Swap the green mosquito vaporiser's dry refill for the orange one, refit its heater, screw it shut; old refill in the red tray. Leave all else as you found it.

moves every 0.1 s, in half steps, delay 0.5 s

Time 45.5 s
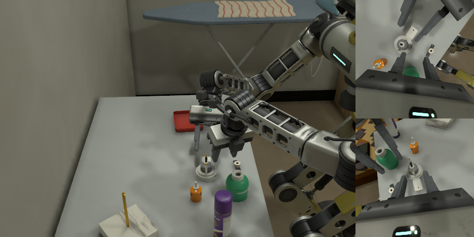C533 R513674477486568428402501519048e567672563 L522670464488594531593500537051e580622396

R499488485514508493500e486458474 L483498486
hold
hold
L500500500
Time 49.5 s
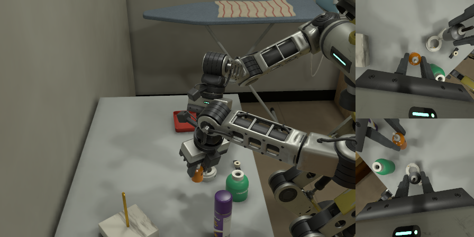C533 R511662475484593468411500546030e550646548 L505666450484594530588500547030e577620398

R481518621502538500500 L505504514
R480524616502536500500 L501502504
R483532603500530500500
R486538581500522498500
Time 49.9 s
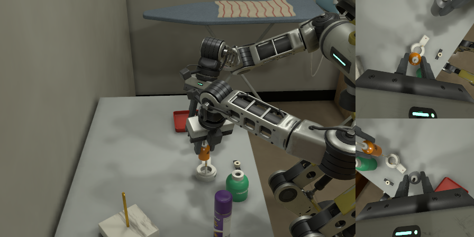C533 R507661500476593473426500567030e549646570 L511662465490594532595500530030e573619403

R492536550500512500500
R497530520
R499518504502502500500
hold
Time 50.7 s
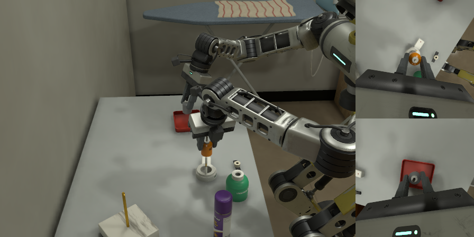C533 R501672537468593484457501590030e560650597 L513663469491594533596500527030e572619404

R502508500 L500508500
R504520501 L498520500
R504534501 L498536500
R502538500 L500546502
R500534500 L501552502500502500500e502516499
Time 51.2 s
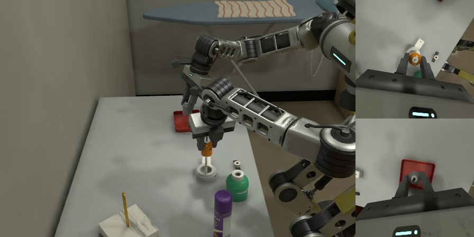C533 R501673537468593485457500590030e560650597 L513663469491594533596500527030e572619404

R500524500 L500548500
R500514500 L500540500
L500532500
L500524500
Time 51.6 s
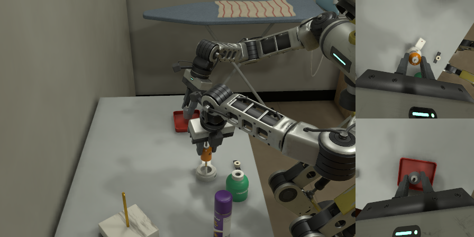C533 R501678537468593485457500590030e562652597 L512669469491594533596500527030e572621404

L500518500
L500510500
L498504500
hold
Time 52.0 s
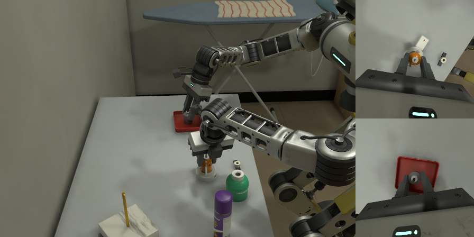C533 R501682537468593484457500590030e563654598 L513678469491594533596500526030e572624404

hold
R500502500500500500511 L500502500500500500511
hold
R500500500
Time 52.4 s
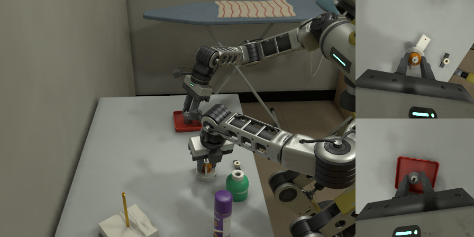C533 R501682537468593484457500590030e563654598 L513682469491594533596500526030e572626404

hold
R500496500 L500496500
R500486500 L500486500
R500472500 L500470500
R500452500 L500446500
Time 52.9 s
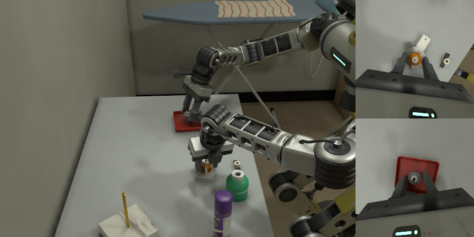C533 R501683537468593485457500590041e563654598 L513682469491594533596500526041e572627404

R501438496500498500500 L502430500
R502444484497492505500 L515438506500502500500
R504462466493482511504 L534464512500506500500
R510482443489468518500 L559500521498512500500e514492483
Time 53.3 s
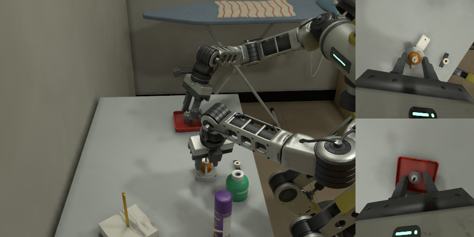C533 R501681537468593485457500590041e563654598 L513680469491594533596500526041e572626404

R513496423484456525500 L576530527498516500500
R516508417477450527500 L582548528500516498500
R518510420473448526504 L574552526500514498495
R519510424471446524500e529538499 L555542520500510500500
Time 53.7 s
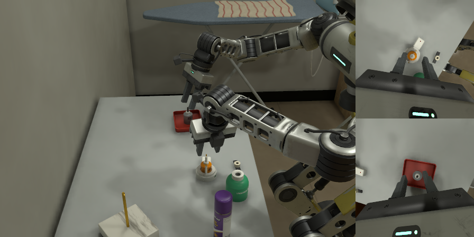C533 R501670536467593483455500589041e560649597 L514668470491594533597500526041e572621403

R519510424468446521500 L534526512500506500500
R521510423467446519500 L515512506
R523512423466448514500
R525510422467452510500
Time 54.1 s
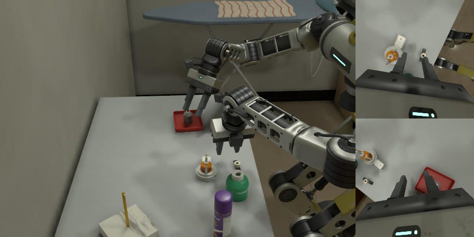C533 R505669519461582458428501569049e562653597 L530674475495594533599500515041e576622400

R524508426471458507500
R518506443480470505500
R513504464489482503500
R506502483
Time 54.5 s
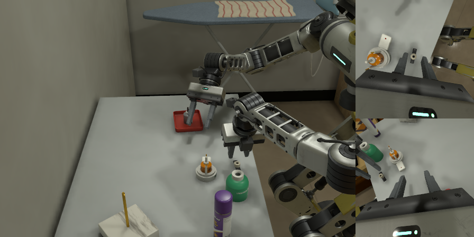C533 R509671503473563427407500535049e567661595 L536679478496594533599500511036e577625399

hold
hold
hold
hold
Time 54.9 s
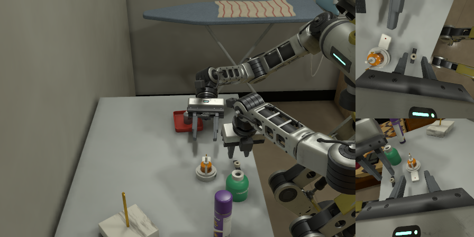C533 R513673489492548412400500510049e567666587 L536679478496594533599500511036e577625399

R501508496 L500508500500500500497
R500518490 L500520498
R499532477 L499532498
R499542471 L498538500
R499546469 L500532500
R497540472 L500522500
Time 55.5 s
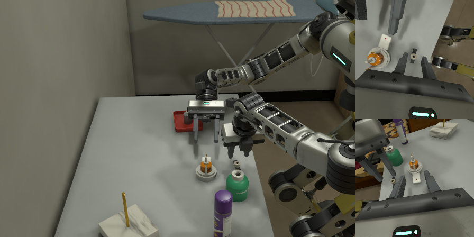C533 R514673488493547412400500508049e567667585 L536679478496594533599500511036e577625399

R499528479 L500512500500502500497
R499518487
R499510494
hold
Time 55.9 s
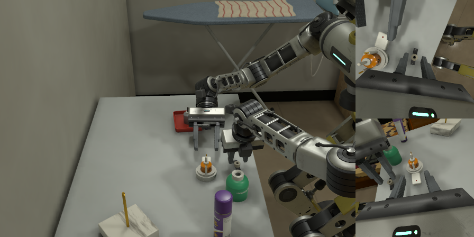C533 R514678484493547412400500508049e567669582 L536684478496594533599500511033e577628399

hold
R500498500500500500469 L500500500500498500484
hold
L500500500500500500500
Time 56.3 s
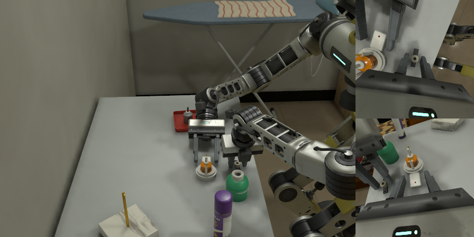C533 R513685479493547412400500508049e567670578 L536688478497594533599500510030e577629399

hold
hold
hold
L500490500
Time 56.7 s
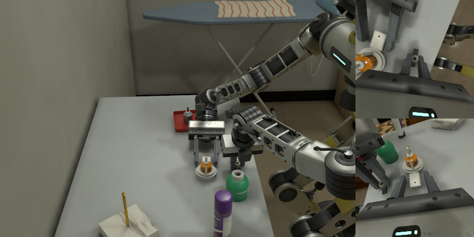C533 R513686479493547412400500508031e568671578 L536688478496594533599500511017e577629399

L500476500
L499454498500502500500
L495438497500506500500
L481426493500512500500
L464426489500514500500
L441444479500516500500e479468519
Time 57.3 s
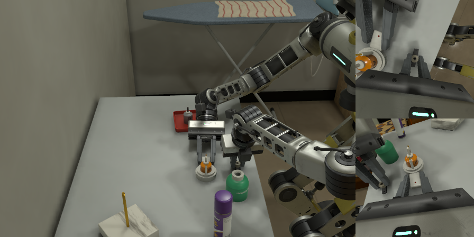C533 R513686479493547412400500508027e567670578 L536687478496594533599500511017e577629399

L424468473500516500500e475482527
L422490473500514500500e472496532
L434504476500510500500e476504529
L453508482e482506522
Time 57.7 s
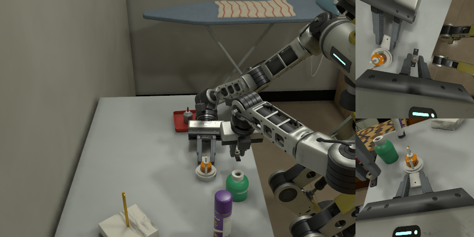C533 R513686479493547412400500508027e567670578 L534675477498594533600500506017e577624399

L470504488500502502500e491498512
L487504495
hold
hold
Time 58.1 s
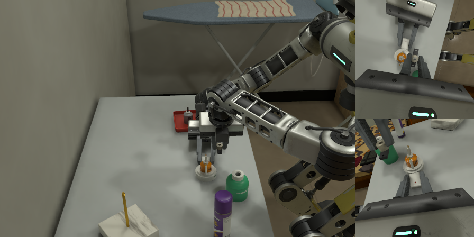C533 R513686479493547412400500508027e567670578 L522667473502594534600500496017e572620404

L500500500
hold
hold
hold
